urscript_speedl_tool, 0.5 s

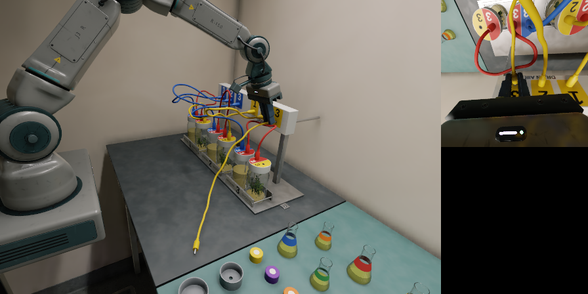R 172 249 741, 34 94 8, -49 11 87, 12. Base. Camera 495, 3 43 90, 100 -6 0

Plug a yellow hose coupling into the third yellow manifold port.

speedl(in_tool([-0.022, 0.000, 0.008, 0.00, -0.03, 0.00]), a=5)
rq_move(255)
set_base([-0.001, 0.000, -0.001])
